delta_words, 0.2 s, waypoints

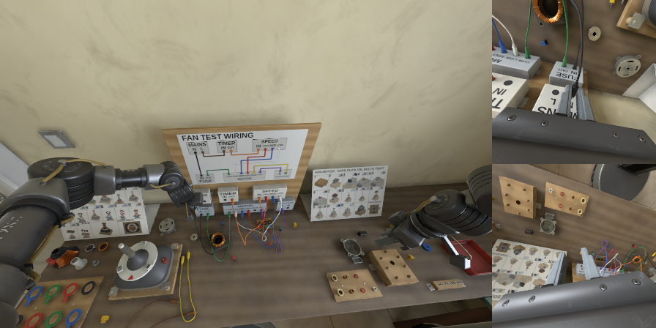R 426 512 224, -12 98 16, -84 -1 -55, 28. L -243 665 447, -3 94 33, -100 0 -8, 11. Base. Camera 864, 0 67 75, 100 0 0

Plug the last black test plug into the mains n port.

R right 0 L down 16 away 3 tipaway 0 close 10 B500500500
